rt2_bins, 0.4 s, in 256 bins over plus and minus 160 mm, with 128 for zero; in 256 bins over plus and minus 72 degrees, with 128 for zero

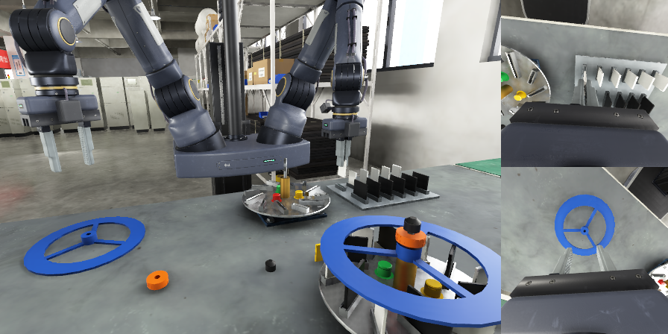R 402 -416 173, 0 0 -100, -61 79 0, 46. L 336 219 90, 1 1 -100, 0 100 1, 3. Base. Camera 975 -228 296, -92 26 -28, 28 96 -3

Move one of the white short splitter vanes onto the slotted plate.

0 128 128 128 128 128 128 147 147 75 187 128 128 116 255 128 128 128
